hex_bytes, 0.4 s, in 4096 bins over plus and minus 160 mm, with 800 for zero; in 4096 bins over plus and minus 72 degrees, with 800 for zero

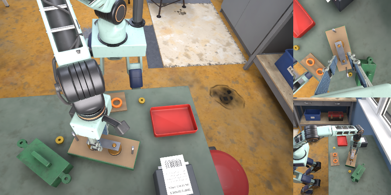R -92 543 198, 0 100 -1, -22 -1 -98, 42. Base. Camera 660, 7 84 54, 100 -9 0

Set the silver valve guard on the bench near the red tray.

8387DE80C8038017F3B2A800800800
